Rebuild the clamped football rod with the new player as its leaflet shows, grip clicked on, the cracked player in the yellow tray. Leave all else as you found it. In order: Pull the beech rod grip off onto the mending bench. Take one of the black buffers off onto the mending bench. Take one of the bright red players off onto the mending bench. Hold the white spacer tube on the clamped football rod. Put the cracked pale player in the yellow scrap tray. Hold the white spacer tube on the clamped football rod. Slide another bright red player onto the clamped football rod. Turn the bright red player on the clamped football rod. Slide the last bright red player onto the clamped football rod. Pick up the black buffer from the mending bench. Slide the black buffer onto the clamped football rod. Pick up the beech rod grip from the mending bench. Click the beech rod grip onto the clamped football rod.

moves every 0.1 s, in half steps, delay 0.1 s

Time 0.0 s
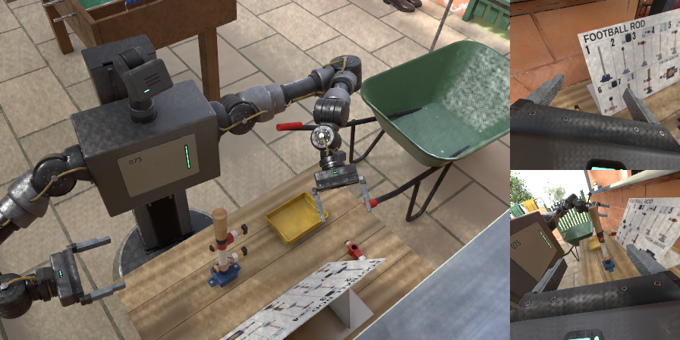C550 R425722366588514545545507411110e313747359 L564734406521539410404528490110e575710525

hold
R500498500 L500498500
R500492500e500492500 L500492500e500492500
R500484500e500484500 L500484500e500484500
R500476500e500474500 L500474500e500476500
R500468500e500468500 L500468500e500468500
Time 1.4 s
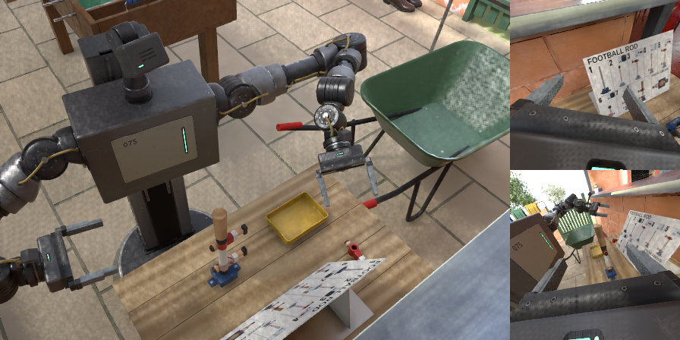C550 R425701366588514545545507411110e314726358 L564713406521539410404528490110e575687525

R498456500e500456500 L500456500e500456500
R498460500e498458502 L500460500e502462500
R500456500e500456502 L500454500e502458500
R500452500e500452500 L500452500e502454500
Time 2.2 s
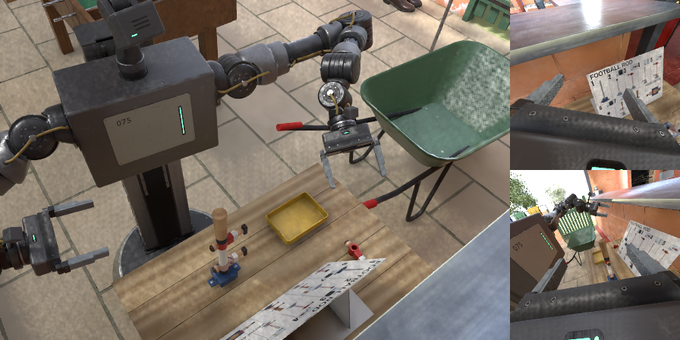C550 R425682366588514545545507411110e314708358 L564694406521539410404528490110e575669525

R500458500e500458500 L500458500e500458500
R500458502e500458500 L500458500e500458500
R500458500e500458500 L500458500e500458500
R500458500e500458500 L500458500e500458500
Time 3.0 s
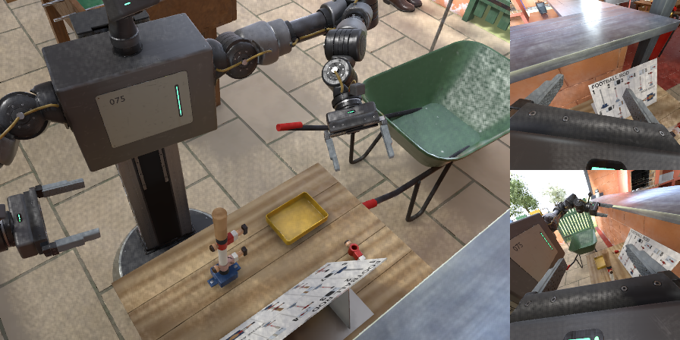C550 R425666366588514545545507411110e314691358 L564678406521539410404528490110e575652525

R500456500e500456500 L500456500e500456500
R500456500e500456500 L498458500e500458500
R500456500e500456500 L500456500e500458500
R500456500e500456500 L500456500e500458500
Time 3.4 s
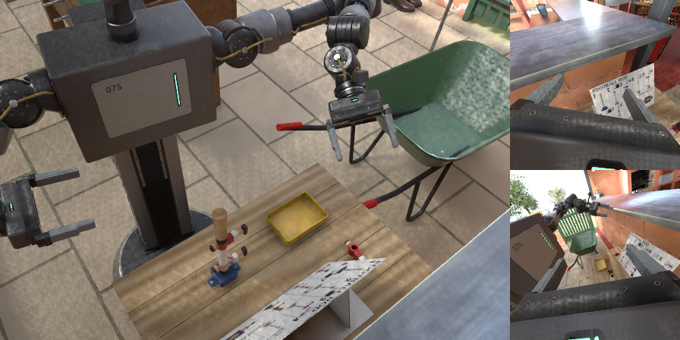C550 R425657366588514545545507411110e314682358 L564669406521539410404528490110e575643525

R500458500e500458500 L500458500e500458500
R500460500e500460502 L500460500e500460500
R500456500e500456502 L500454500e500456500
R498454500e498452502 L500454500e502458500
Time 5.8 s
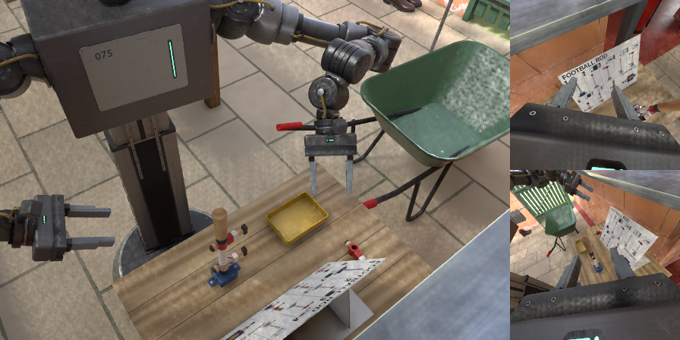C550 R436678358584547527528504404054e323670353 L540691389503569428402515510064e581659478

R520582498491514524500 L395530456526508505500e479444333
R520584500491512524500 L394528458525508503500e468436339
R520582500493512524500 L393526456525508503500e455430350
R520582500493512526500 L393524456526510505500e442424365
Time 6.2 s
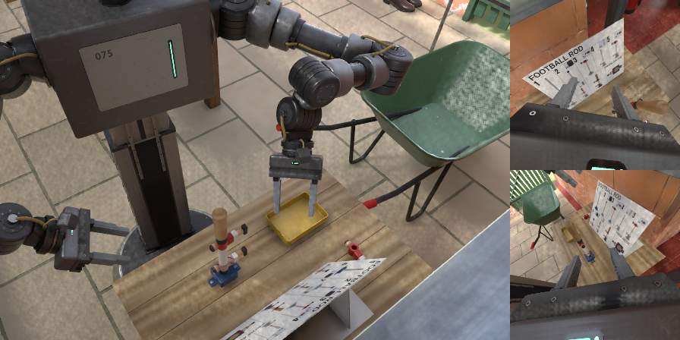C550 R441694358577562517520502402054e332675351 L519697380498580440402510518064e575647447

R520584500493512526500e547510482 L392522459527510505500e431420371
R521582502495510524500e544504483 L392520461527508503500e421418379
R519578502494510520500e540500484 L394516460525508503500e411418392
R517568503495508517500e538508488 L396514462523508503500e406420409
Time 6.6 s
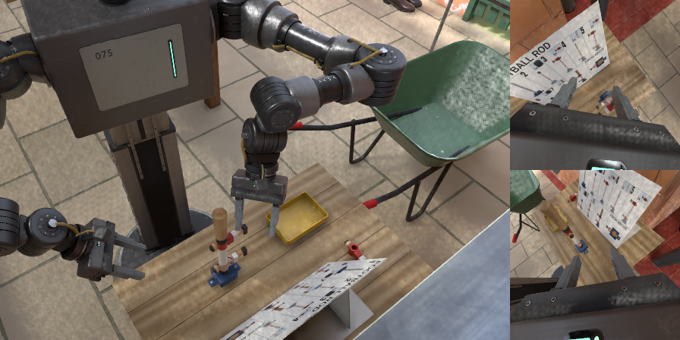C550 R445711358567574509512501401054e341677347 L498701372493589456403504525064e559631422

R515554501496506513500 L409510465521508502500e414438426
R511536502498504509500 L432506475516508501500e432468446
R509526502499504506500 L454504485513506502500
R504512501 L478502492
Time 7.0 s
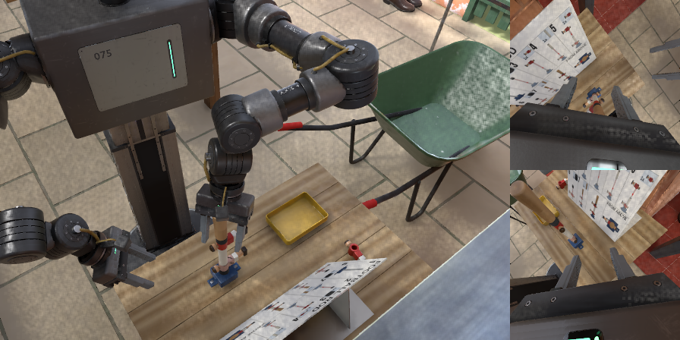C550 R447720358562578506509500400054e347680347 L483703366490594468405500530064e544623410

hold
hold
hold
hold
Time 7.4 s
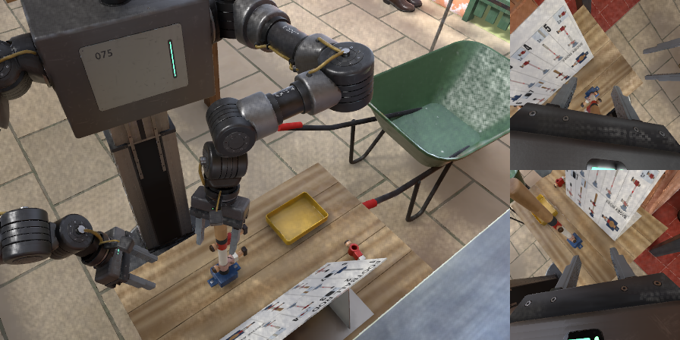C550 R447720358561579505508500400054e347680347 L482703366490594468405500530064e544623410

B496500504
B483500514
B467499527
R500494510 L498494513 B455499538
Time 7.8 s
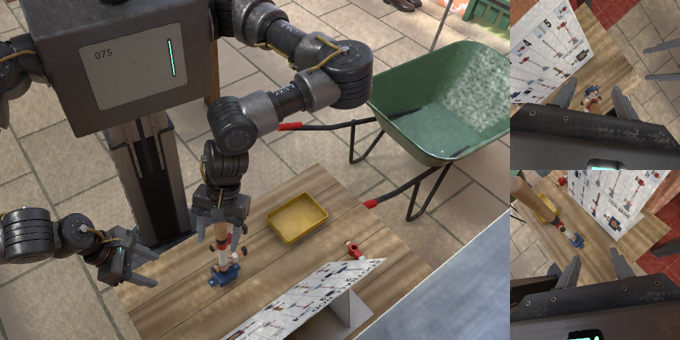C550 R449721363561579508512501401054e348680350 L484704372491595469404499526064e543623420

B452498540
B456499536
B469499525
B485500512
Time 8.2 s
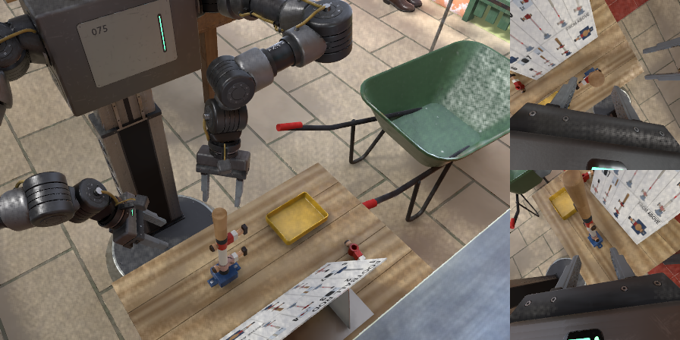C550 R450719386560579513522499403054e353680358 L483702398495594466401500516064e539623448

R503508485
hold
hold
R497496507
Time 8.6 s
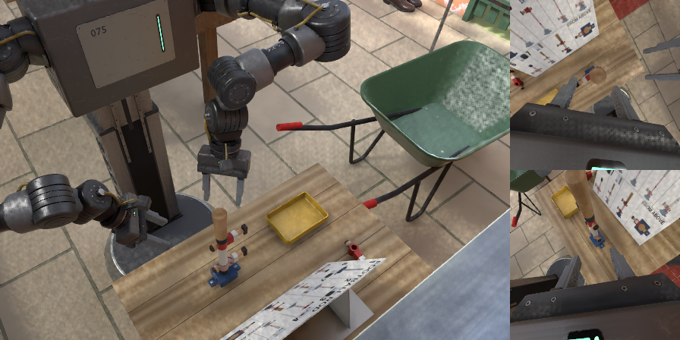C550 R451721384560579514523501403054e353680358 L485704396494594467401500516064e538623449

hold
hold
hold
hold
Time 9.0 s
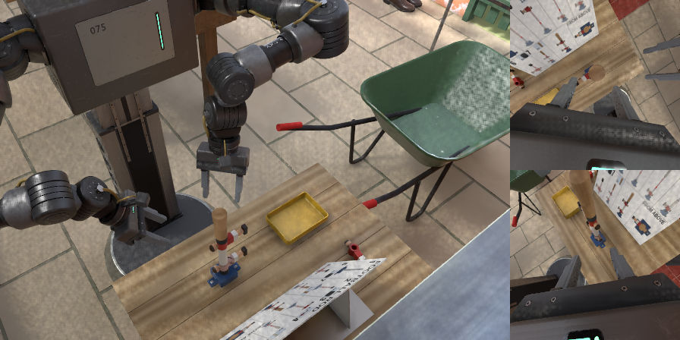C550 R450720384560579514523500403054e353680359 L484703397495594467401500516064e538623449

L500500500
hold
L498500502
L499514496
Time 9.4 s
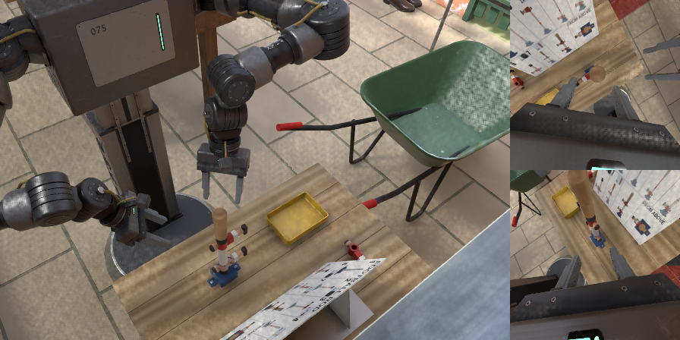C550 R450720385560579514523500403054e353680359 L484703397495594467401500516064e538623449

L500530490
L497550484
L494562481
L493570477
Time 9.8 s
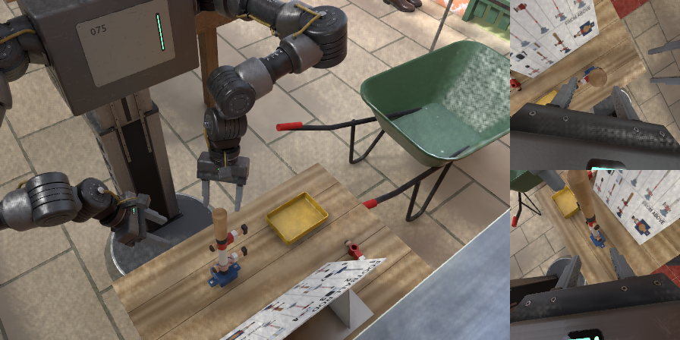C550 R451720384560579514523500403054e353680359 L483712394494594467401500516064e537630447

L496568478
L496556480
L497542486
L499522494
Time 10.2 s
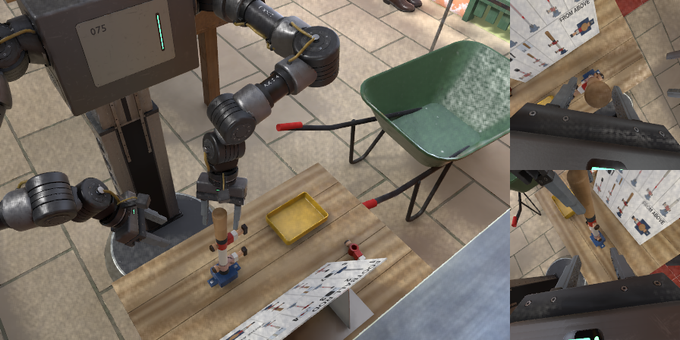C550 R450720384560579514523500403054e353680359 L483724390495594467401500516064e535639445

hold
hold
L498500500500500500460
L498500500500500500460
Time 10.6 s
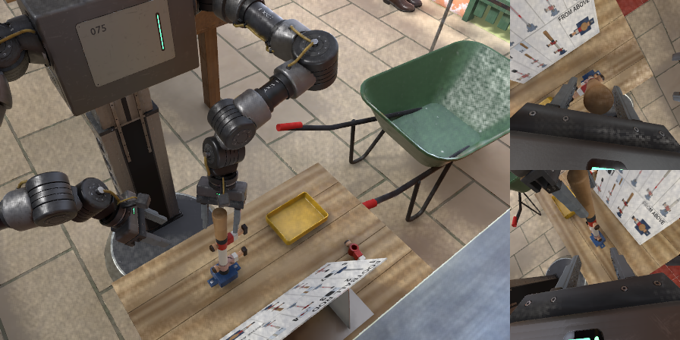C550 R450720384560579514523500403054e353680359 L483725390495594467401500516061e534640445

L500500500500500500460
L500500500500500500460
L502498500500498500465
hold
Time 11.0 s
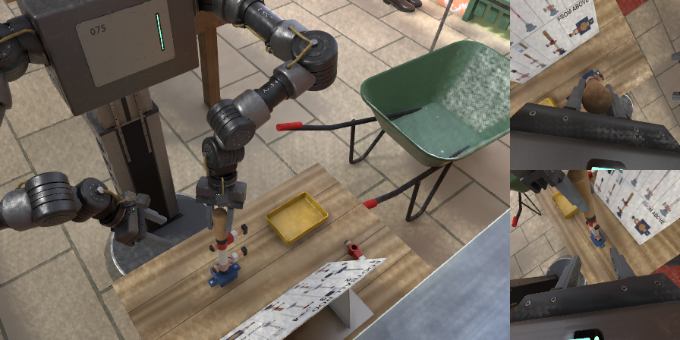C550 R450720384560579514523500403054e353680359 L482725390494594467401500516034e534640445

hold
L502496500
L502492500
L502486500
L502482500
L500482502
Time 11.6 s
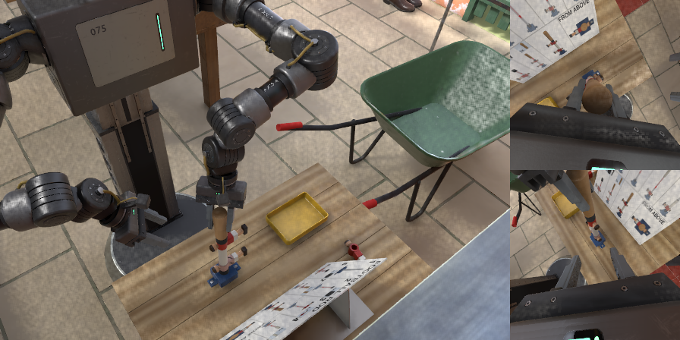C550 R450720384560579514523500403054e353680358 L482723390494594467401499515034e535639445

L500484500
L500474500
L500460500
L500438500
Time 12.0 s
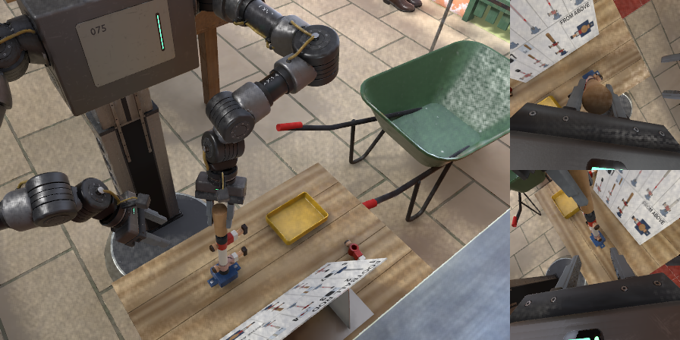C550 R451720384560579514523500403054e353680359 L482718390494594467401499515034e535635445

L502422502
L511430502500498500500e504442509
L525450503500496500500
R504502501500502502500 L554490503500490500500
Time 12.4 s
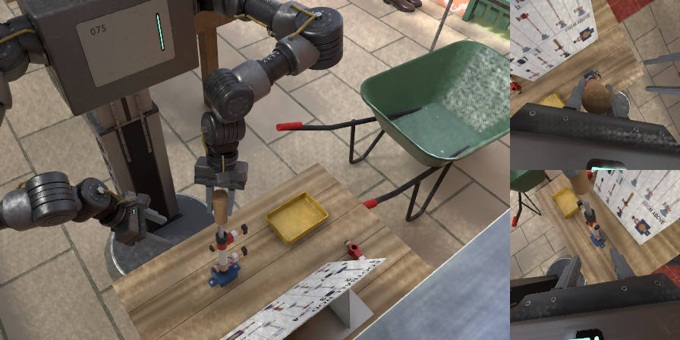C550 R450720384560579514523500403054e353680358 L484705390495594467401500514034e536625447

R513504504498504502500e517490493 L579522507500484500500
R525510511499506504500e532484487 L590558510500480500500
R532514516498510509500e554480483 L586580513500476500500
R535520522498514513500e574480485 L574594514500476500500
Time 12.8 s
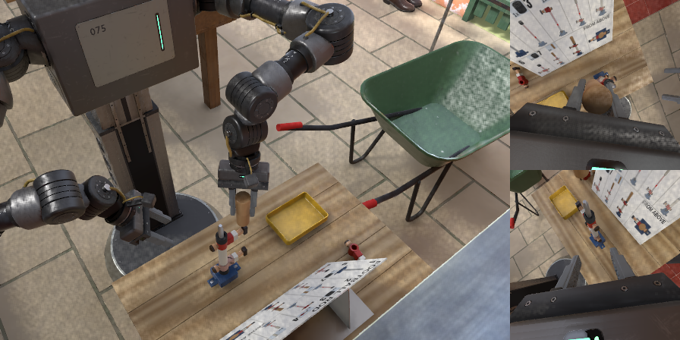C550 R454722386558581511519500402054e359678356 L500714392499594467400500501034e544631454

R539522523497518515500e593474485 L566600513500474500500
R541520522497520517500e606468489 L560604512498472498500
R543514520497520517500e611460492 L556608515498472498500
R546508515499520516500e609450496 L552606514500472500500
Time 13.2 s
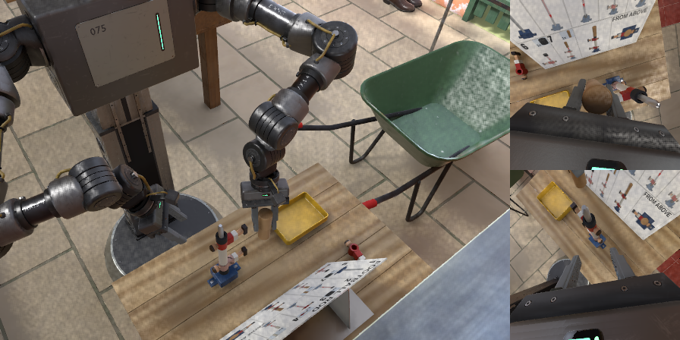C550 R462726390550587503506500400054e379672354 L513735394506594467402500483034e547646459

R547504513499520516500e609444503 L550606514500474500500
R549500510500520518500e607440507 L548608515500474500500
R549498509499518516500e601440514 L548606515498476498500
R548498507501516514500e587442517 L550602514498478498500
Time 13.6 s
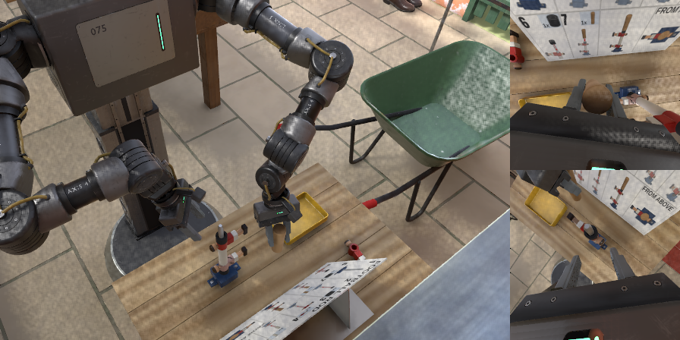C550 R472727392539592497492500400054e399661355 L523756397511594469406500465034e547660463

R542498506500514512500e568450515 L547590513498482500500
R529498502502510508500e548464515 L536566509500486500500
R517500503501506504500e528476509 L522542506500492500500
R506500501e513484504 L508518500
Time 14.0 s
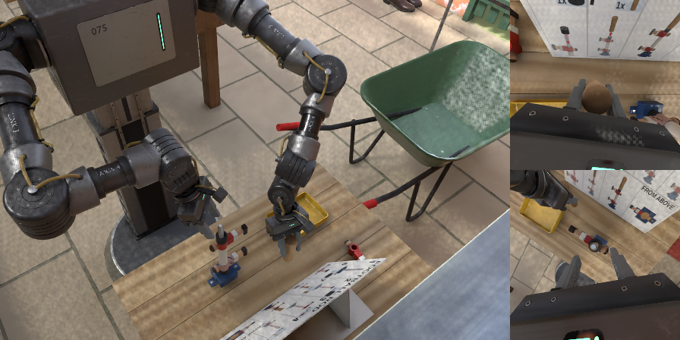C550 R479727393533594495485500401054e410653358 L531771399514594470410500456034e545669465

Re504494501
hold
L500498500
hold
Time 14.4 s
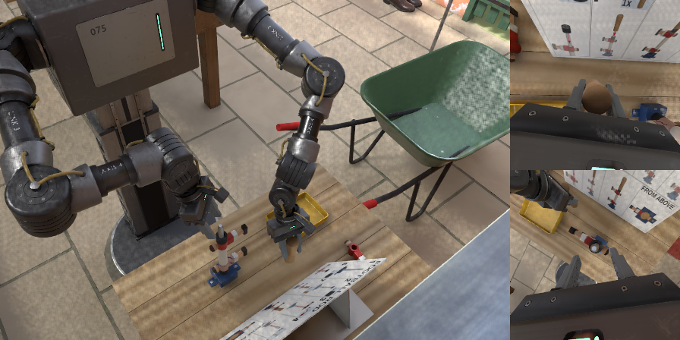C550 R479727393533594495484500401054e411652358 L531771399515594470410500456034e545670465

R502506500 L500504500
R506516499e505502503 L500512500
R511534496e509500506 L498524500
R517548494e510512508 L500536500
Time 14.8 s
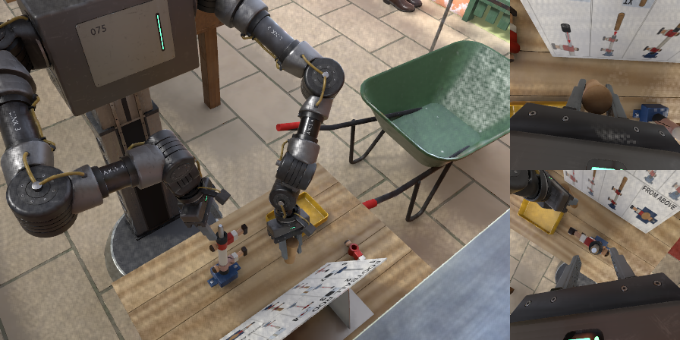C550 R480730393533594495484500401054e411653359 L531774399514594470410500456034e544671465

R517552494e508524511 L500540502500498500500
R514544497e506530511 L500532502
R510526498500500500500 L498518498
R504512499 L496510501
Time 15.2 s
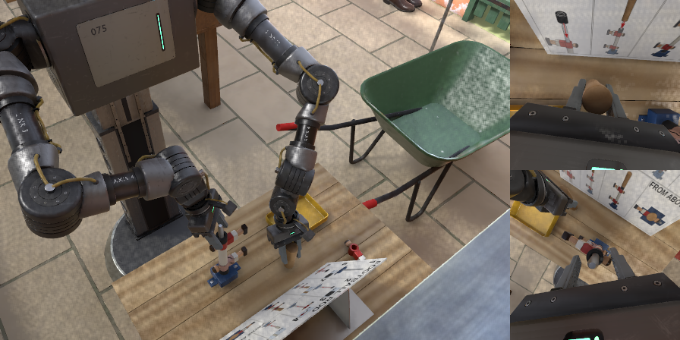C550 R483739392533594495484500401054e413657360 L531780399515594470411500455034e541675464

L498504500
hold
L502500500
hold
R500500500500500500460 L500500500500500500530
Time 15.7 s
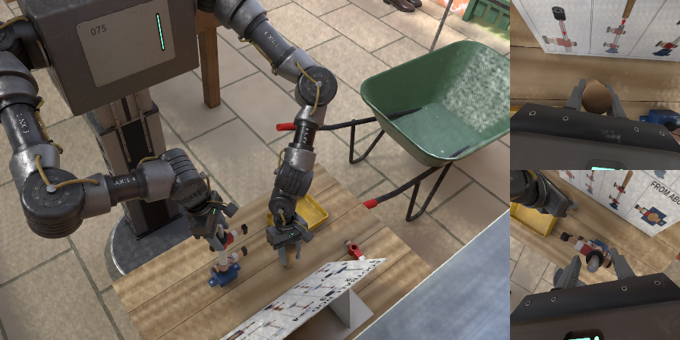C550 R483739392533594495485500401054e413658360 L531781399515594470411500455034e541676464

R498500500500500500460
R498500500500500500460
R500498500500500500460
hold
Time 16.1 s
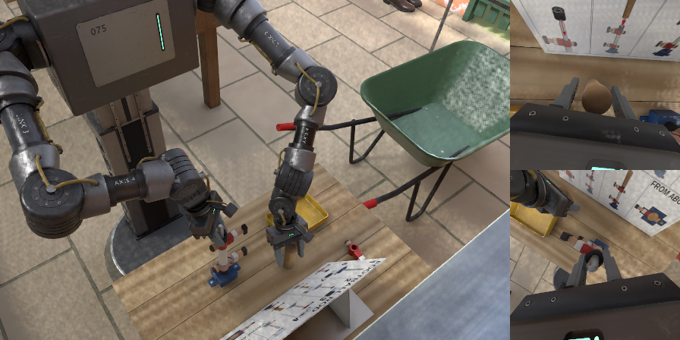C550 R483739392533594495485500401028e413658360 L531781399515594470411500455064e541676464

hold
R500494500 L498492502
R500482500 L497480507
R500460500 L495460513500506500500
